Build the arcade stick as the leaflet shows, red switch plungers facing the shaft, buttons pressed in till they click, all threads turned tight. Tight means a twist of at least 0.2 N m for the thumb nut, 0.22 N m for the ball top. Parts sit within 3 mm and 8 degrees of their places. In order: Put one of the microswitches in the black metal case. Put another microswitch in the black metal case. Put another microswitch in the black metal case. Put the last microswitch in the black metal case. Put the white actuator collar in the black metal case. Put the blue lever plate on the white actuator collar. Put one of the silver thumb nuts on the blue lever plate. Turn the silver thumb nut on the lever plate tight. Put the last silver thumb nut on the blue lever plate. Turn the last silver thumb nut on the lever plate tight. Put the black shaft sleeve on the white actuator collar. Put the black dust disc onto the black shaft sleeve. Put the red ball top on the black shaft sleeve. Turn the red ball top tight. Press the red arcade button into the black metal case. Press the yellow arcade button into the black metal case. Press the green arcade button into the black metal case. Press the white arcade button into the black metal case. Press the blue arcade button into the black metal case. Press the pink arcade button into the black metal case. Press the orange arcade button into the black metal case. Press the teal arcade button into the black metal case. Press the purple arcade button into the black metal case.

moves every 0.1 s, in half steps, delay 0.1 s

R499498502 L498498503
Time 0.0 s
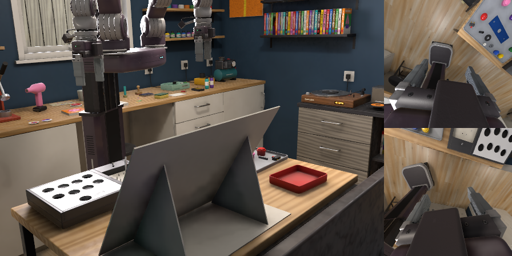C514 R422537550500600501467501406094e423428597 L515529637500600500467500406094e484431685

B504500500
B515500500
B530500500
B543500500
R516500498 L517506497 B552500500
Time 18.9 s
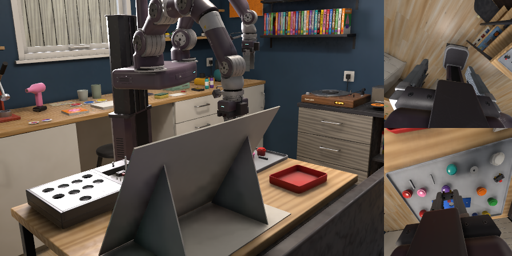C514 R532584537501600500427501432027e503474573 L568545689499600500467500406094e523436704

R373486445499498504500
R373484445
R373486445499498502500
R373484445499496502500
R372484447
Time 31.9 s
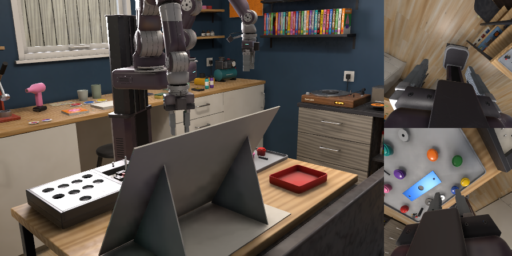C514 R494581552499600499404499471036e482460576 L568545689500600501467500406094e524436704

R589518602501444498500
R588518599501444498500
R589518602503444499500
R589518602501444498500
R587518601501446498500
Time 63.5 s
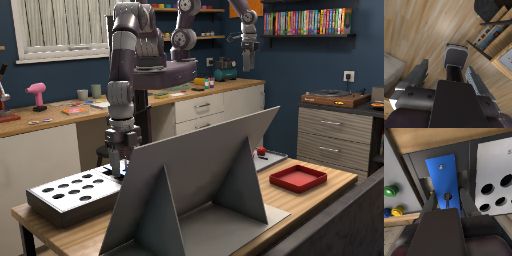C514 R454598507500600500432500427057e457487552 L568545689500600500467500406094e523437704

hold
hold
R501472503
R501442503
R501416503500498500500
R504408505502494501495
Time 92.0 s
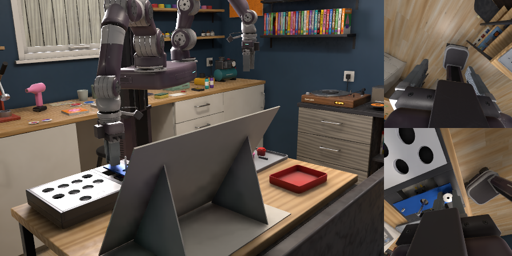C514 R442595519499600501451499587022e449479557 L568545689500600500467500406094e523437704

R499498502497620498500
R499498502498622499500
R499498502498622499500
R499498502498620499500
R499498502498616499500
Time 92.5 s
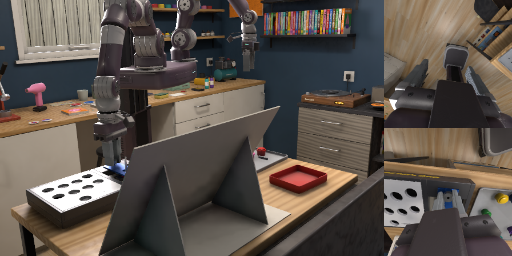C514 R442595519500600501556499583022e449480557 L568545689500600500467500406094e523437704

R498498503498596499500
R498498503500570500500
R498498503500538500500
R499498504500514500500
hold
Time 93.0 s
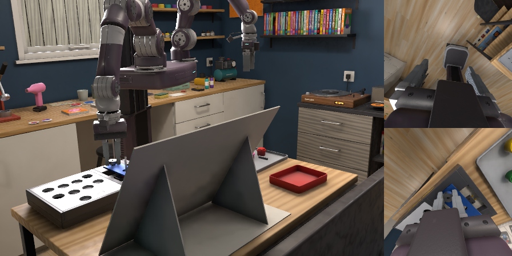C514 R442595519500600500597500523022e449479557 L568545689499600500467500406094e523437704

hold
R499498504500500500510
hold
R499498502
hold
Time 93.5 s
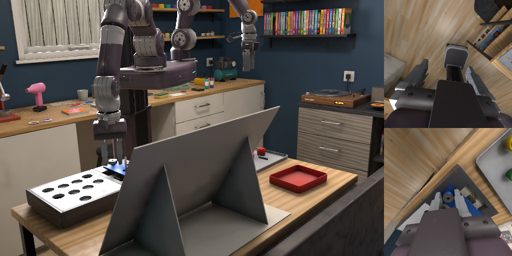C514 R442595520500600500598500521032e449479557 L568545689500600500467500406094e523437704

R500498500500492500500
R499498502500454500500
R501498503499412502500
R501498503499392502500
R501496503500388500500
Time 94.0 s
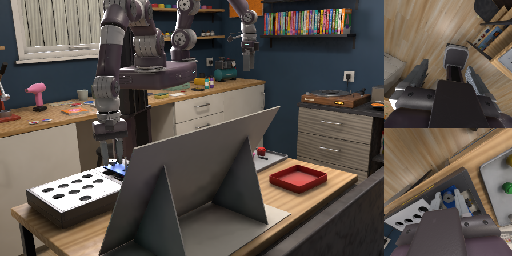C514 R442595519500600500586500551032e449480557 L568545689500600500467500406094e523437704

R499498502500388500500
R499498502500388500500
R499498502502388501500
R499498502499388502500
R501498503500388500500
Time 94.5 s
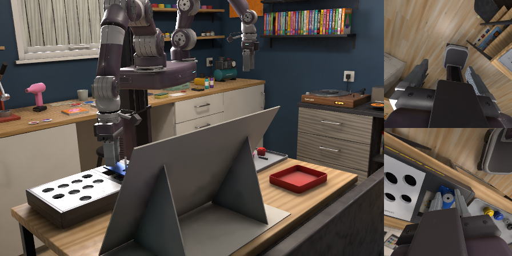C514 R442595519500600500501500600032e449480557 L568545689500600500467500406094e523437704

R501498503500388500500
R499498502500388500500
R499498502499388502500
R499498502501388503500
R501498503501388503500
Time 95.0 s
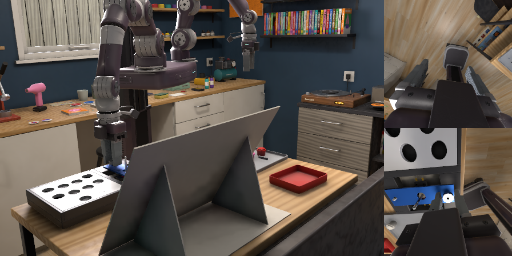C514 R442595519500600500415500553032e449479557 L568545689500600500467500406094e523437704

R501498503500388500500
R499496502500388500500
R499496502499388502500
R499498502501388503500
R501498503502388501500
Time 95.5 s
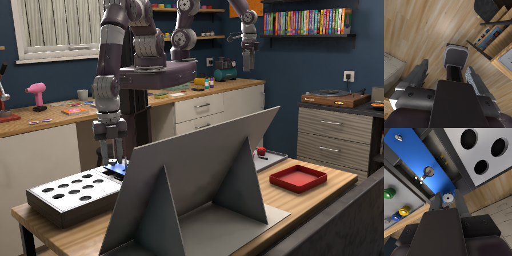C514 R442595519500600500411500455032e449479558 L568545689500600500467500406094e523437704

R502498501500388500500
R499498502500388500500
R499498502499392502500
R499498502499410502500e500496493 Le500502500
R501498503500434500468
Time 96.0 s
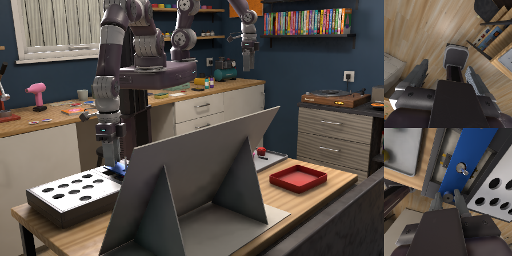C514 R442595519500600500491500400032e449480557 L568545689500600500467500406094e523437704

R501498503500464500500
hold
hold
R499498502500510500500
R499498502500548500500
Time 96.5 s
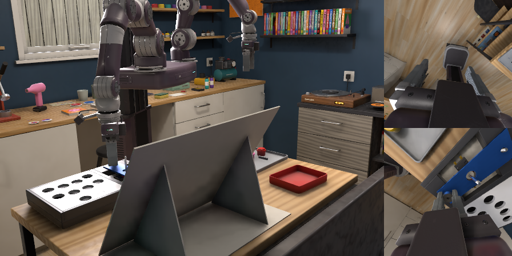C514 R442595519500600500522500403022e449479557 L568545689500600500467500406094e523437704

R499498502498590499500
R499498502498612499500
R499498502498618499500
R499498502498618499500
R499498502498618499500
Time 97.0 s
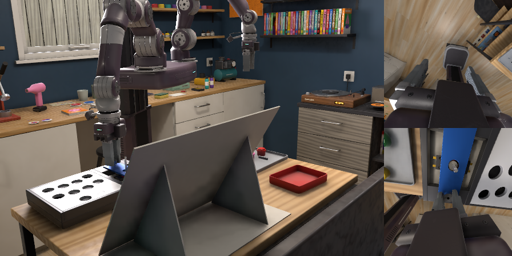C514 R442595519500600500449500414022e449479557 L568545689500600500467500406094e523437704

R499498502498618499500
R499498502498618499500
R499498502498616499500
R499498502498616499500
R499498502498618499500
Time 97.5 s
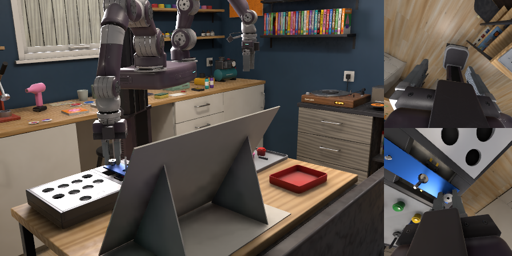C514 R442595519500600500400500504022e449479557 L568545689500600500467500406094e523437704

R499498502498618499500
R499498502498616499500
R501498503498616499500
R501498503498618499500
R499498502497614498500
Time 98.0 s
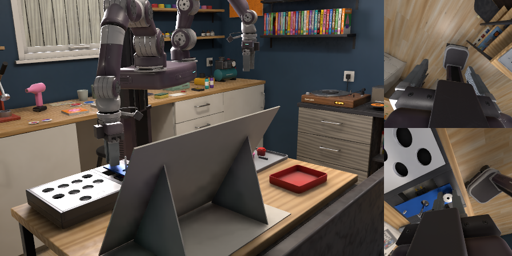C514 R442595519499600501455499589022e449479556 L568545689500600500467500406094e523437704

R499498502497594498500
R499498502498570499500
R499498502499538502500
R499498502499516502500
hold
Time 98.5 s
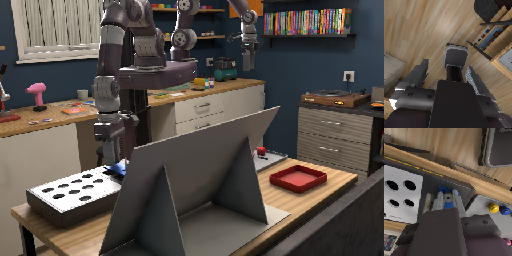C514 R442595519500600501525499597022e449479557 L568545689500600500467500406094e523437705

R501498503498502499500
hold
hold
R499498502500530500500
R499498502500552500500
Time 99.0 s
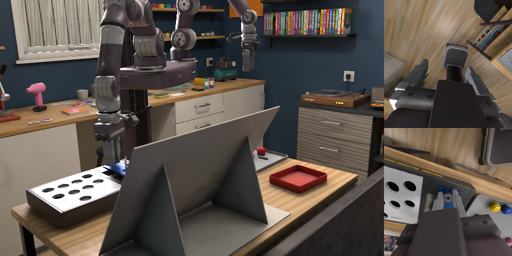C514 R442595519500600500527500596022e449479557 L568545689500600500467500406094e523437704

R499498502498542499500
hold
hold
R501498503500504500510
hold
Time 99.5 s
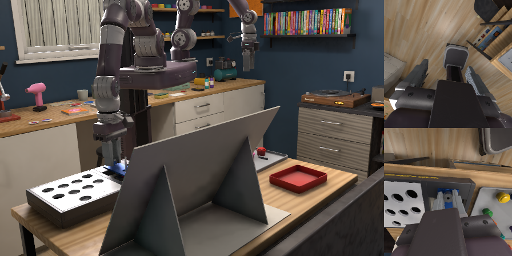C514 R442595519500600500549500587023e449479557 L568545689500600500467500406094e523437704

hold
R499498502
hold
hold
R501474503500492500500
R504450505500480500500
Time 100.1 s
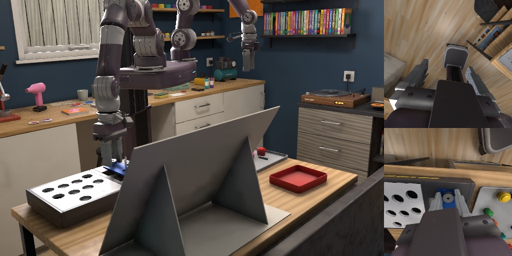C514 R442595520500600500550500587033e449479557 L568545689500600500467500406094e523437704

R516436515500458500500
R532438531500438500503
R556454549500420500500
R576474567502408501500
R585494575502402501500
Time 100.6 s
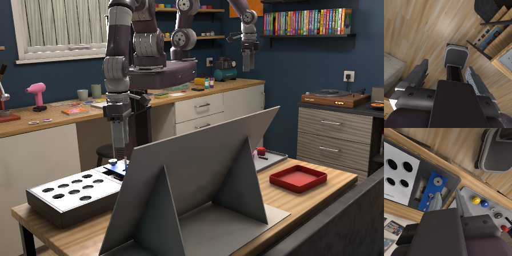C514 R451581527500600499500501600036e454466563 L568545689500600500467500406094e523437704

R588508577502400501500
R588518577502398501500
R587522579503398499503
R587524579501398498500
R587526579501400498500
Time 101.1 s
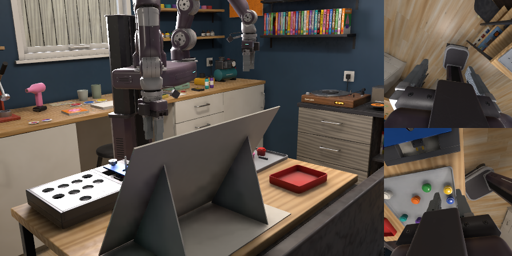C514 R474585546499600500421499562039e469462569 L568545689500600501467500406094e523437704

R588526577501400498500
R585530575501402498500
R571536566500412500500
R555544551500426500500e552540522 Le500498500
R534546532500452500500e536544511
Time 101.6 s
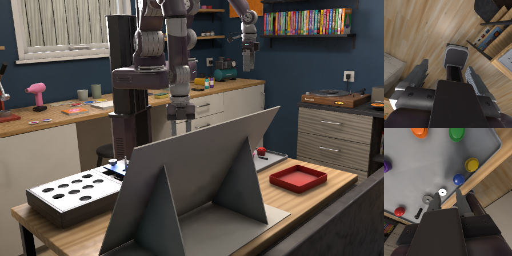C514 R494593564499600500402499482039e487466574 L568545689500600500467500406094e523437704

R516544520501478498500e524544497 Le499500502
R505532511e514532490
R499518504e506518494 Le500500500
R498508503
hold
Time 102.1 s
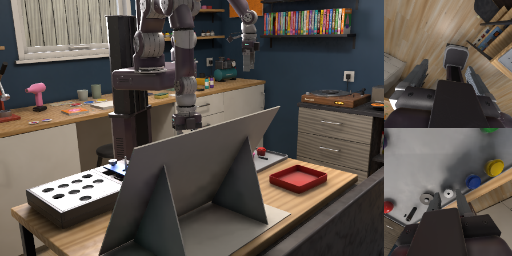C514 R497602567500600500406500467039e492475576 L568545689500600500467500406094e522437705

hold
hold
R498506503
R498516503e497518505 Le500498500
R498520503e494522508 Le500496500
R498516503e497518505 Le501496498
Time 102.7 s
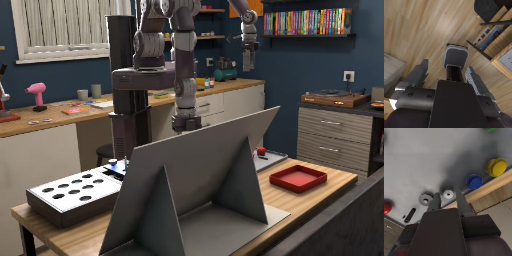C514 R497604567500600500406500467039e493477575 L568545689500600500467500406094e523437705

R498508503
R497502501
hold
R499498502500500500461
hold
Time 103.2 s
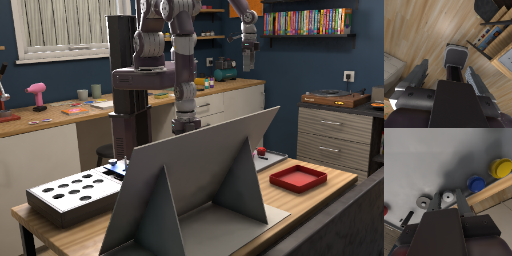C514 R497606567500600500406500467039e493480575 L568545689499600500467500406094e523437704

R499498502
hold
hold
hold
R497476498498482499500
R496452492498466499500e495454497 Le500498500
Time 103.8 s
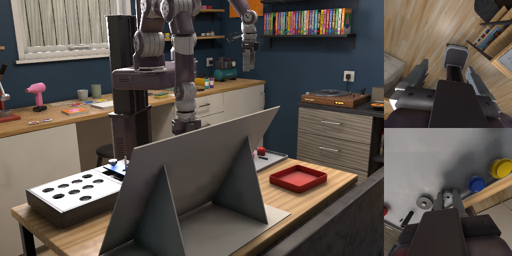C514 R497606568500600500406500465023e493480575 L568545689499600500467500406094e523437704

R488442478500452500500e493444478 Le500500500
R483446465501446503500e491448463 Le500502500
R480450458501444503500
R484462463499456502500
R487476470500468500500
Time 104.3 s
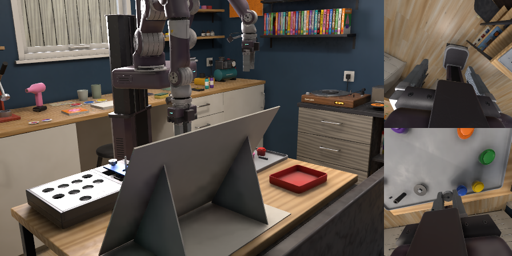C514 R494592560500600500430500428023e490467569 L568545689499600500467500406094e523437704

R488484475500476500500
R487488477499478502500
R489488476500478500500
R491486477500478500500
R491486477503478499500
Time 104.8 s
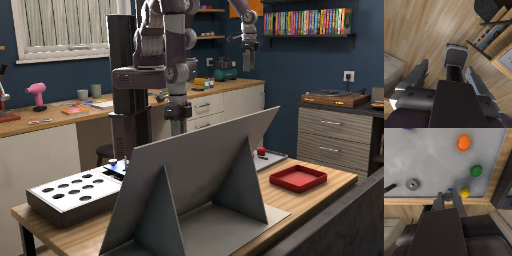C514 R491589553500600499448499415023e487463564 L568545689499600500467500406094e523437704

R489486476503478499500
R489486473501476498500
R475484447498452499500
R461478414500422500500
R451476393499404502500
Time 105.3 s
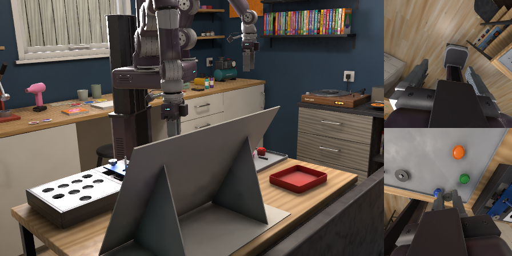C514 R487586543500600500478500402023e482462563 L568545689499600500467500406094e523437704

R448478387499400502500
R448478387498398503500
R449478388496398502500
R450482390497400501500
R451488393497404501500
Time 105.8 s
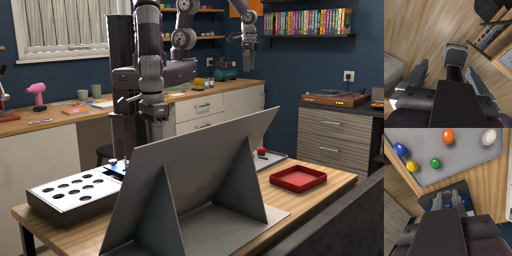C514 R474581513500600501563500423023e470468557 L568545689499600500467500406094e523437704

R459506413497422501500
R471526438496442502500
R483540467496466502500
R493544488
R498536499
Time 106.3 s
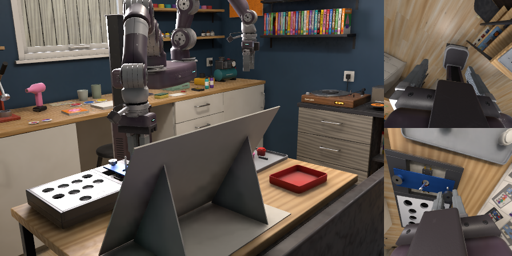C514 R467586496500600501594500466023e465483549 L568545689500600500467500406094e523437705

R501520503
R499506502
hold
hold
hold
R498506503500498500500
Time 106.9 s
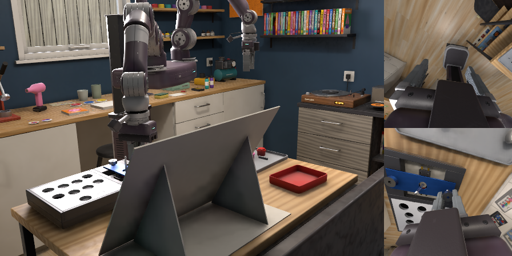C514 R467591495500600500594500466023e465487548 L568545689500600500467500406094e523437704

R498514503
R498518503
R499514502
R499508502
hold
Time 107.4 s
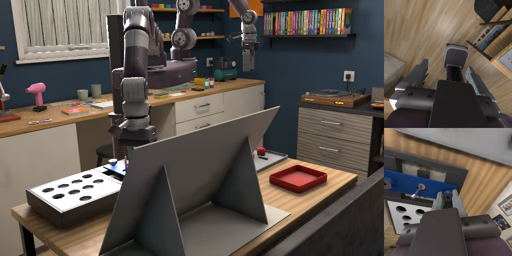C514 R467594495500600500594500467023e465490547 L568545689500600500467500406094e523437704

hold
hold
R501502503500550500500
R499502504501598498500
R499502504499620497500
R499502504501622498500
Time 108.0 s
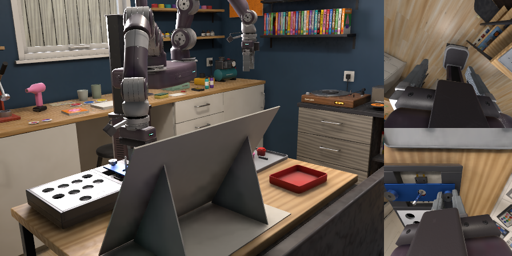C514 R466594495500600500578500437023e464490547 L568545689500600500467500406094e523437704

R501502503501622498500
R501502503501622498500
R501502503498622499500
R501502503498622499500
R501502503499622497500
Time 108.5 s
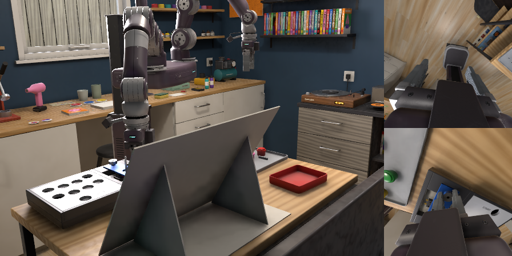C514 R466594496500600500480500402023e464490547 L568545689500600500467500406094e523437704

R501502503501620498500
R501502503501620498500
R502502501499622497500
R502502501499622497500
R502502501499622497500
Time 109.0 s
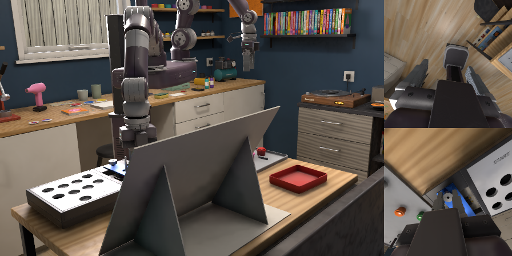C514 R467594496499600500404499473022e465490547 L568545689500600500467500406094e523437704

R502502501499622497500
R502502501499622497500
R500502500499622497500
R500502500499622497500
R500502500498622499500
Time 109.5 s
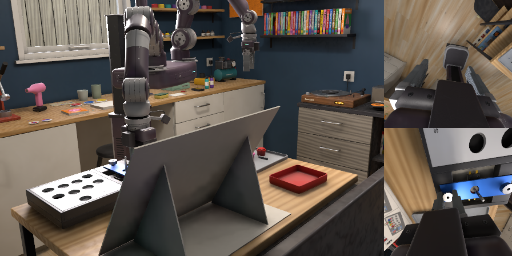C514 R467594496499600500433499574022e465491547 L568545689500600500467500406094e523437704

R500502500498622499500
R500502500497622498500
R499502502497622498500
R499502502498622499500
R499502502498618499500
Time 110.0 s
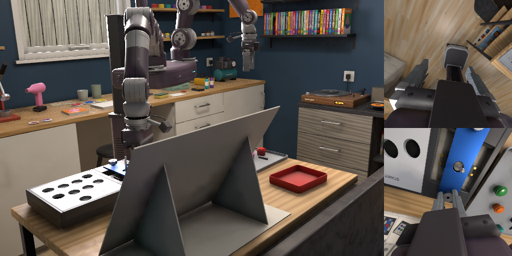C514 R467594496500600501535500594022e465491547 L568545689500600500467500406094e523437704

R499502502498596499500
R499500502498570499500
R499496502498540499500
R499492502
R499490502
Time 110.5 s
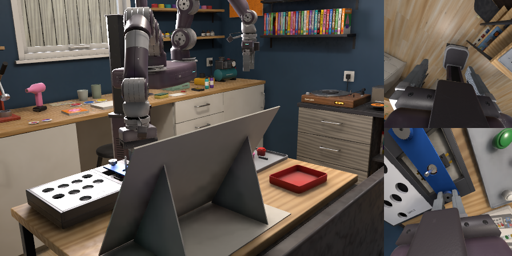C514 R467594495500600500590500544022e465491547 L568545689500600500467500406094e523437704

hold
hold
R499494502
R499496502500500500510
R499498502
hold
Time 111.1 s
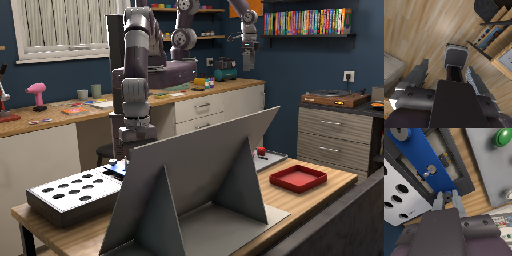C514 R467594495500600501590500543022e465491547 L568545689500600500467500406094e523437705

hold
hold
hold
R499498504500492500500
R498498506500452500500
